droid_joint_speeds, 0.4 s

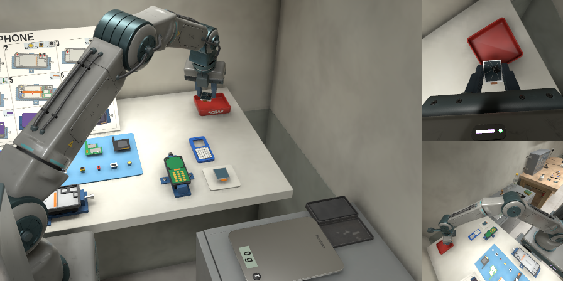R joints 49 52 11 64 -2 43 -18, 614 -485 79, 36 -16 -92, -42 -91 -1, 33. Torso joints 501. Base. Camera -543 -191 725, 80 -21 -57, -25 -97 2

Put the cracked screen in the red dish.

[-0.13, 0.34, -0.08, -0.59, -0.02, 0.21, 0.14, 0.73, 0.000, 0.000, 0.000, 0.000]
